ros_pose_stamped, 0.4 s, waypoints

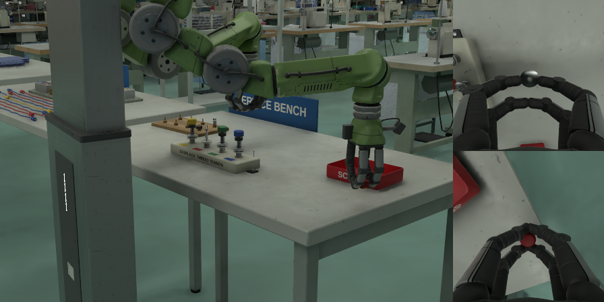R 394 -367 875, 0 0 -100, -29 -96 0, 0, tips 19 -3 146, 18 4 146, -18 2 146, -18 -4 147. L 459 229 929, 1 1 -100, 100 9 1, 22, tips 18 20 132, 18 -18 132, -18 -6 126, -18 6 127. Base. Camera -567 -1415 1313, 49 84 -25, 86 -50 0
right_pose: {position: {x: 0.3942, y: -0.3673, z: 0.8746}, orientation: {x: 0.989, y: -0.149, z: -0.002, w: 0.001}}
right_gripper: {position: 0.0000}
right_thumb: {thumb_x: 0.0192, thumb_y: -0.0032, thumb_z: 0.1463}
right_index: {index_x: 0.0184, index_y: 0.0040, index_z: 0.1461}
right_middle: {middle_x: -0.0184, middle_y: 0.0022, middle_z: 0.1456}
right_ring: {ring_x: -0.0184, ring_y: -0.0040, ring_z: 0.1465}
left_pose: {position: {x: 0.4595, y: 0.2292, z: 0.9286}, orientation: {x: -0.676, y: -0.737, z: -0.006, w: 0.002}}
left_gripper: {position: 0.0216}
left_thumb: {thumb_x: 0.0185, thumb_y: 0.0201, thumb_z: 0.1319}
left_index: {index_x: 0.0184, index_y: -0.0175, index_z: 0.1319}
left_middle: {middle_x: -0.0184, middle_y: -0.0064, middle_z: 0.1264}
left_ring: {ring_x: -0.0184, ring_y: 0.0064, ring_z: 0.1266}
base: {forward: 0.0000, left: 0.0000, turn_left: 0.000}

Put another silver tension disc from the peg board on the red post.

right_pose: {position: {x: 0.3939, y: -0.3672, z: 0.8748}, orientation: {x: 0.989, y: -0.149, z: -0.001, w: 0.000}}
right_thumb: {thumb_x: 0.0182, thumb_y: 0.0030, thumb_z: 0.1433}
right_index: {index_x: 0.0184, index_y: -0.0051, index_z: 0.1418}
right_middle: {middle_x: -0.0184, middle_y: -0.0054, middle_z: 0.1419}
right_ring: {ring_x: -0.0184, ring_y: 0.0053, ring_z: 0.1422}
left_pose: {position: {x: 0.3860, y: 0.1697, z: 0.9457}, orientation: {x: -0.729, y: -0.684, z: -0.002, w: 0.000}}
left_gripper: {position: 0.0071}
left_thumb: {thumb_x: 0.0185, thumb_y: 0.0091, thumb_z: 0.1257}
left_index: {index_x: 0.0184, index_y: -0.0016, index_z: 0.1228}
left_middle: {middle_x: -0.0184, middle_y: -0.0026, middle_z: 0.1244}
left_ring: {ring_x: -0.0184, ring_y: 0.0025, ring_z: 0.1246}
base: {forward: -0.0002, left: 0.0000, turn_left: 0.000}
